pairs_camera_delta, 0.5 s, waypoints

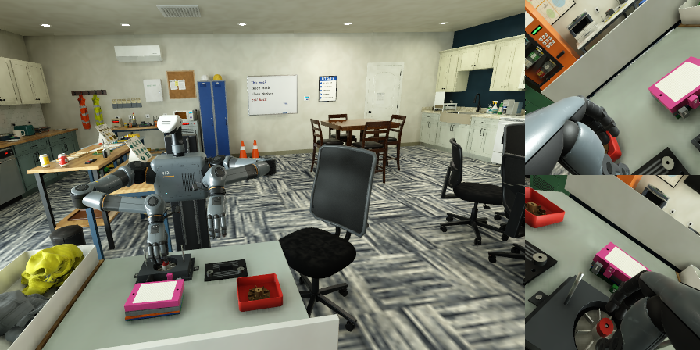R -397 330 1120, 13 95 29, 14 27 -95, 38, tips 17 20 123, 26 74 124, 6 74 124, -15 74 121. L -180 216 1053, 4 96 27, -14 -27 95, 38, tips 17 -19 124, 26 -74 124, 6 -74 124, -15 -74 121. Base. Camera 1491, -4 -96 -28

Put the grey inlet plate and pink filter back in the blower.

R: position x=+0 y=+0 z=+0 grip=+1 index index_x=+0 index_y=+0 index_z=+0 ring ring_x=+0 ring_y=+0 ring_z=+0 | L: position x=+0 y=+0 z=+0 grip=+22 thumb thumb_x=+0 thumb_y=+28 thumb_z=-1 index index_x=+2 index_y=-28 index_z=+0 middle middle_x=+0 middle_y=+30 middle_z=-38 ring ring_x=+2 ring_y=+32 ring_z=-34
